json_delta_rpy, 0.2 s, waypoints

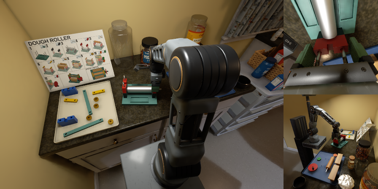R 444 -79 104, 0 0 -100, 95 -32 0, 85. Base. Camera 12 142 602, 59 -20 -78, -32 -95 0

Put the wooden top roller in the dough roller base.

{"arm": {"position": {"x": 0.3, "y": -2.2, "z": 28.9}}, "base": {"forward": 0.1, "left": 0.0, "turn_left": 0.0}}
